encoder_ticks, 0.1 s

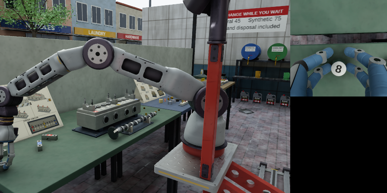R joints -34 62 59 15 52 25, 902 469 30, 0 24 -97, 100 0 0, 20, tips 18 -17 146, 18 19 146, -18 22 147, -18 -23 146. Torso joints 391. Base. Camera 63 796 441, 52 -83 -20, -85 -53 2
1665,2755,2718,2217,2639,2337,20,18,-17,146,18,19,146,-18,22,147,-18,-23,146,391,0,0,2048

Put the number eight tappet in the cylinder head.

1665,2756,2718,2217,2639,2337,0,18,-4,141,18,1,139,-18,-1,138,-18,0,139,391,0,0,2048
